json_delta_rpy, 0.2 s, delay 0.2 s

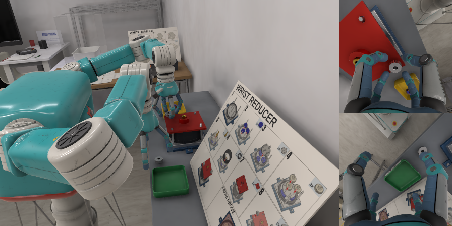R 337 -210 110, -1 1 -100, 100 -4 -1, 121, tips 0 -67 123, 67 0 123, 0 67 123, -67 0 124. L 428 49 95, 0 0 -100, -98 -22 0, 44, tips 0 29 123, 29 0 123, 0 -28 123, -29 0 123. Base. Camera 363 -820 510, 7 90 -43, 99 -11 -8

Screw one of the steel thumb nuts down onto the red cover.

{"left": {"position": {"x": -0.2, "y": -0.7, "z": 0.0}, "rotation": {"roll": 0.1, "pitch": 0.1, "yaw": 25.2}}}
